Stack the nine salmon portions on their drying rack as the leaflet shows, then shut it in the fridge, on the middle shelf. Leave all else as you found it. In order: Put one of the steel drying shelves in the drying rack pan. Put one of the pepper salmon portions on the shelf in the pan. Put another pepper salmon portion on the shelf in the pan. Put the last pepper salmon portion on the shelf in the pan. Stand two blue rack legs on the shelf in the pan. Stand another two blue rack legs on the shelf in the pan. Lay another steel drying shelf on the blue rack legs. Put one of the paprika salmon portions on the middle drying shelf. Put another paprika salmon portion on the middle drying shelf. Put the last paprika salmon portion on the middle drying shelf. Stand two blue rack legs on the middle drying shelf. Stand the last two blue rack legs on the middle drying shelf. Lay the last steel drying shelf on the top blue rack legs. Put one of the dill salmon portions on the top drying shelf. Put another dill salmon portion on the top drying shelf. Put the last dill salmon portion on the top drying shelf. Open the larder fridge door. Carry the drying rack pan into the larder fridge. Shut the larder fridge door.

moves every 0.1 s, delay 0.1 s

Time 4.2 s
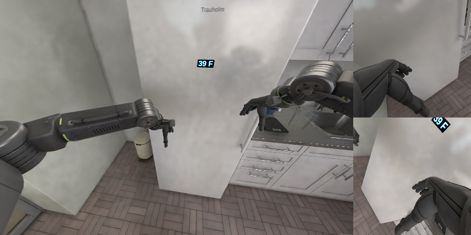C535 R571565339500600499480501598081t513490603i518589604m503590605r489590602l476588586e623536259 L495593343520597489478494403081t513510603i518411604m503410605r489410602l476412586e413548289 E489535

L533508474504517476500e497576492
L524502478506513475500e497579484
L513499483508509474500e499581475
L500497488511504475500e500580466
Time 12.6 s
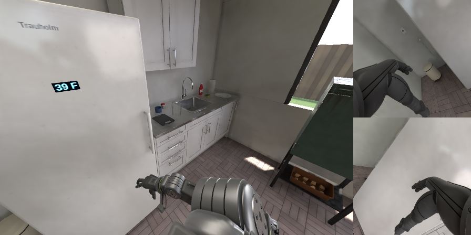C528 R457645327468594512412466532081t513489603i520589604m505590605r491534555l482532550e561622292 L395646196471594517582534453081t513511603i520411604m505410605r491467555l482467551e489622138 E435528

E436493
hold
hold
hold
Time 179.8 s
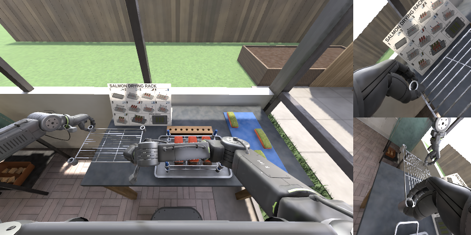C549 R458627299495600503414494550017t513524605i520554605m505553605r492535548l482534543e553599295 L388627345501600505483505402017t512477604i520447605m506446605r492466548l482466543e375564248 E500549

R566497502e565480503 L566496501
R568498501e567486492 L568498501
R567499501e568487484 L568498500
R567499501 L567499500
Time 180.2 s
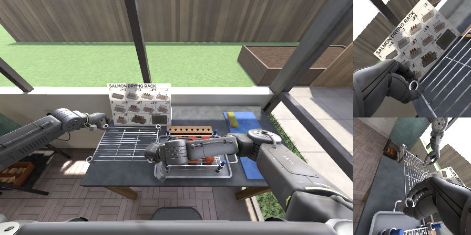C549 R480626300495600503414494551017t513524605i520554605m505553605r491535547l482534543e574591297 L410626345500600505483505402017t512477604i520447605m506446605r492466548l482466543e376568251 E500549

R567499502 L567499500
R568499502 L567499501
R568499502 L568499501e524529531
R568499501 L568499501e528529533
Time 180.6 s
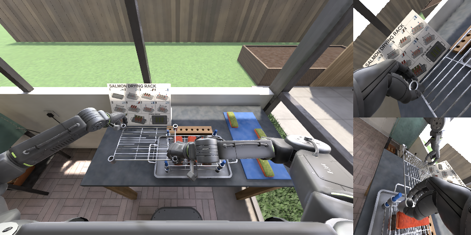C549 R503626300495600503414494550017t513524605i520554605m505553605r491535547l482534543e598586287 L433626346501600505483505402017t512477604i520447605m506446605r492466548l482466543e381578260 E500549

R568499501 L568498501e532528534
R567499501 L567499500e537528535
R567499502 L567499500e541526534
R567499502 L566499500e543522534
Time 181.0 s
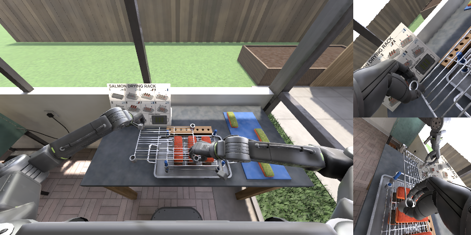C549 R526626301495600503414494550017t513524605i520554605m505553605r491535547l482534543e617574270 L456626347501600505483505402017t512477604i520447605m506446605r492466548l482466543e391588272 E500549

R565500502 L565500500e542510536
R562502502500500500500 L562501501e538498538
R556505501 L555505500e534490536
R547508501 L546509500e530493528
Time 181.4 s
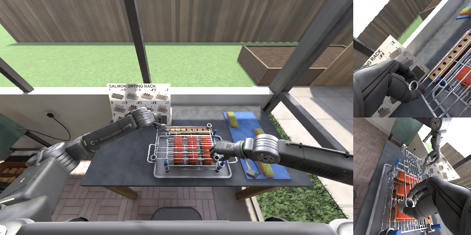C549 R548627302495600503414494550017t513524605i520554605m505553605r491535547l482534543e628562252 L479627347501600505483505402017t512477604i520447605m506446605r492466548l482466543e406592284 E500549

R530507500 L529507499e521497516
R514503500 Le511500507
hold
hold
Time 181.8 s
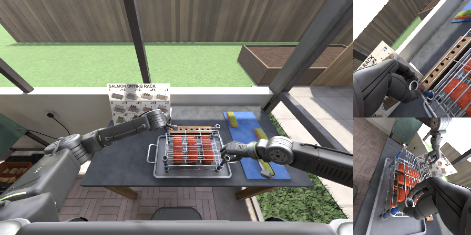C549 R558629302495600503414494550017t513524605i520554605m505553605r491535547l482534543e629557243 L488629347500600505483505402017t512477604i520447605m506446605r492466548l482466543e413591291 E500549

hold
hold
hold
L499500499
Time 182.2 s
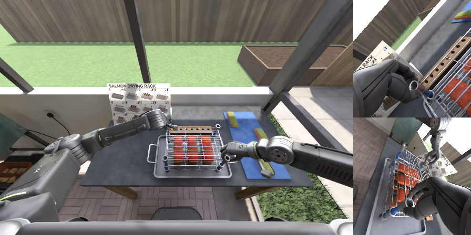C549 R558629302495600503414494550017t513524605i520554605m505553605r491535547l482534543e630557243 L488629347501600505483505402017t512477604i520447605m506446605r492466548l482466543e414591291 E500549

L498500499
hold
L498500498
hold
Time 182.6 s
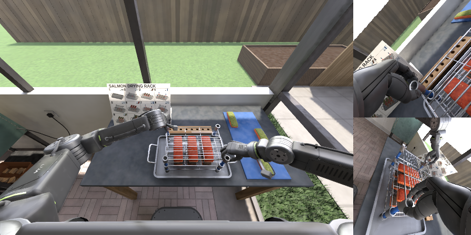C549 R558629302495600503414494550017t513524605i520554605m506553605r491535547l482534543e630557243 L488629347501600505482505402017t513477604i520447605m506446605r492466548l482466543e414591291 E500549

hold
L499499499
R499500499 L498500500
R498502499 L498502500
R497505499 L497504500
R498506499 L498505499
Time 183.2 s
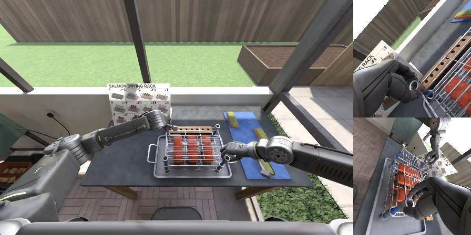C549 R558630302495600503414494550017t513524605i520554605m506553605r491535547l482534543e629557243 L488630347501600505482505402017t513477604i520447605m506447605r492466548l482466543e414591291 E500549

R498506499 L498506499
R499505499 L499506499
R499505499 L499506499
R499506499 L499506499
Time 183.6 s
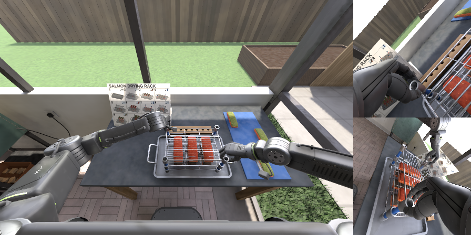C549 R558632302495600503414494550017t513524605i520554605m506553605r491535547l482534543e629558244 L488632347501600505482505402017t513477604i520447605m506447605r492466548l482466543e414592290 E500549

R499506498 L499506499
R499506498 L499506499
R499506499 L499506499
R499504499 L499504499
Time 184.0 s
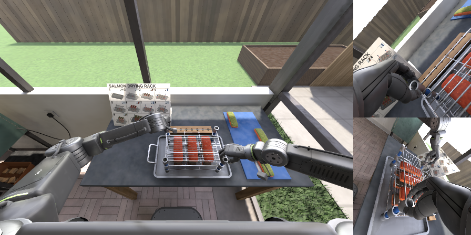C549 R558634302495600503414494550017t513524605i520554605m506553605r491535547l482534543e629559245 L488635347501600505483505402017t513477604i520447605m506447605r492466548l482466543e414593290 E500549

R499502499
Rt502515495m499495498r500501499l500501500
L499501499
hold
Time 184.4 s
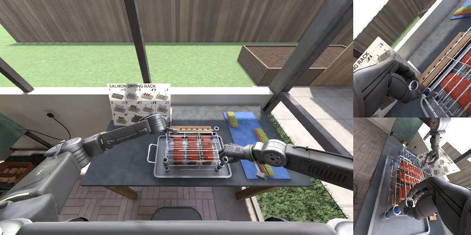C549 R558635303495600503414494550017t513524604i520554605m505553605r491536547l482535543e629560246 L488635348501600505482505402017t513477604i520447605m506447605r492466548l482466543e414593290 E500549

R499499499 L499499499
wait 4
R499499499 L499499499
hold
hold
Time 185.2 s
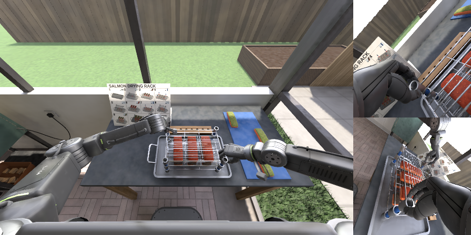C549 R558635302495600503414494550017t513525604i520555605m505553605r491536547l482535543e629560246 L488635348501600505483505402017t513477604i520447605m506447605r492466548l482466543e414593290 E500549

hold
Rt501509498i499495499m500497499 Lt501490498i499506499m500504499r500499500l500499500
Rt500502500i500499500m500499500 Lt500498500i500501500m500501500r500499500l500499500
Rt500499500i500501500m500501500 Lt500501500i500499500m500499500r500501500l500501500
Rt500499500i500501500m500501500 Lt500501500i500499500m500499500r500501500l500501500
Rt500498500i500502500m500502500 L499500499t500501500i500498500m500498500
Rt500498500i500503500m500503500 Lt500502500i500497500m500497500
Rt500497500i500503500m500503500 Lt500504500i500496500m500496500
Rm500503500r500500501l500500501 Lt500503500r500500501l500500501
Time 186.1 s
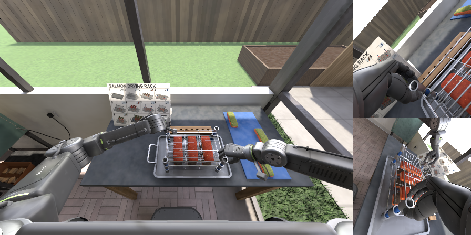C549 R558635302495600503414494550024t513521605i520558606m505557605r491536547l482535543e629559245 L488635348501600505483505402024t512480604i520443606m506443606r492466548l482467543e414593290 E500549

Rr500497503l501498502 Lt500501500i500497500r500500503l501501502
Rt500499500r500498505l500498504 Lr500501503l501501504
R499496500t500497500i500503500m501503500r500499503l500499503 L498495499t500498500i500500499r500499504
R500484504501499500500t500491500i500508500m501509500r500500502l500500502 L494484499501500500500r500500504
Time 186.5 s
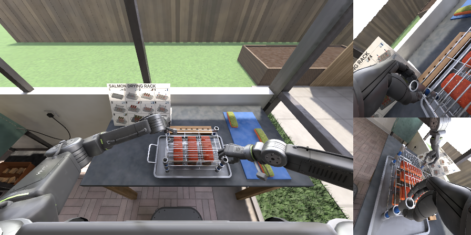C549 R558635302495600503414494550027t513519605i520560606m505559605r492534551l482533546e629559245 L488635348501600505483505402029t512482604i520440606m506441606r492467551l482468546e414593290 E500549

R501474512503498499500t500487500i500513500m501514500r500501503l500501503 L486475499503500500500l500500501
R504475526506495498500t500485500i500515500m500515500 L469478499505499500500l500500501
R505483541508492497500t500489500r500500503l500500501 L454488498507499499500r500500501l500500502
R507491552510490496500l501500501 L442497499508499499500r500500501
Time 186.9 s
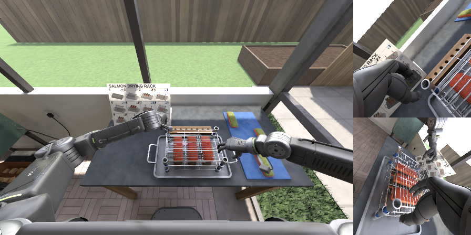C549 R559628309496600507412493547057t512505605i520575606m505575605r492535554l481534549e629558246 L481628348501600509483509402027t513480604i520441605m506441606r492467554l482468548e409591289 E500549

R507495558511489496500 L437502500509499500500e454485465
R509497560512489496500 L435504500509499500500
R510497560513490496500l500499501 L435504499509499500500l500500501
R510497559513490496500 L435504498509499500500
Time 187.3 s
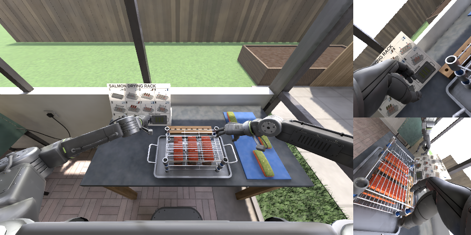C549 R563626329499598519406492533064t512501605i520578606m505577605r492534555l482534549e627562256 L460629348501598520484520403027t512480604i520441605m506441606r492467555l482468549e394586277 E500549

R510497559513490496500e483511535 L435504498509499500500
R510498560513489496500e480511537 L435504498510499500500
R510498560513489495500 L435504499510499500500
R510498560513489495500 L435504499509499500500
